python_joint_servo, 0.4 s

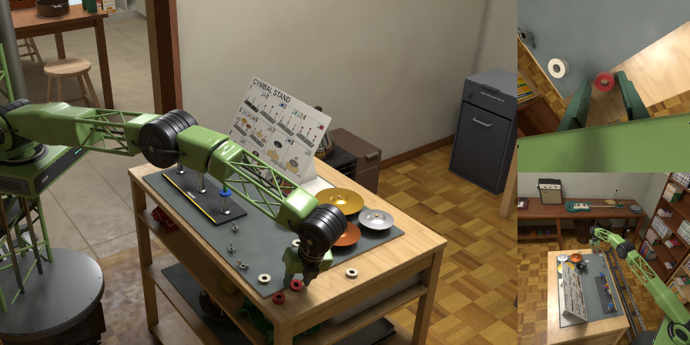R joints 18 74 34 8 92 -140, 1065 -288 777, -28 23 -93, 84 53 -12, 44. Torso joints 573. Base. Camera 1316 -1473 1805, -25 83 -50, 96 29 0
arm.servo_j([0.311, 1.290, 0.593, 0.136, 1.610, -2.443])
arm.gripper.move(0.044)
torso.move(0.573)
base.move(0.000, 0.000, 0.000)

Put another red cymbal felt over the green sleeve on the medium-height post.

arm.servo_j([0.310, 1.293, 0.602, 0.136, 1.595, -2.445])
